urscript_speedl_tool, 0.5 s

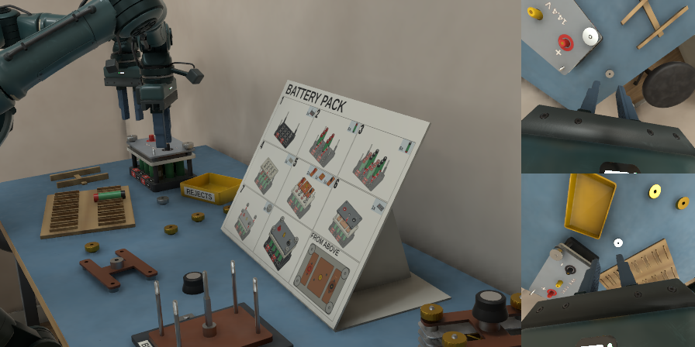R -219 354 1420, 0 100 0, -13 0 -99, 30. L -332 356 1693, 0 100 0, -90 0 44, 30. Base. Camera 485, -2 29 96, 100 5 0

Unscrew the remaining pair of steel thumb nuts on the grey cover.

speedl(in_tool([0.021, -0.147, -0.002, -0.01, 0.00, 1.90]), a=5) # right
rq_move(185) # right
speedl(in_tool([0.094, -0.071, -0.008, 0.00, 0.00, 1.88]), a=5) # left
rq_move(185) # left
set_base([0.000, 0.000, 0.000])
